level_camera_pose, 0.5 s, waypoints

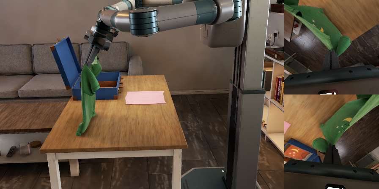R -284 347 1722, -44 90 -1, -69 -35 -63, 3. L -277 346 1477, -44 90 -1, 72 35 -60, 3. Base. Camera 701, -1 32 95, 100 2 0
R429587680456590499431465437003 L431586619456590499572535440003 B500500500

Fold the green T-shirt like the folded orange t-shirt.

R445600681458591499430467437000 L446600620458591499573533440000
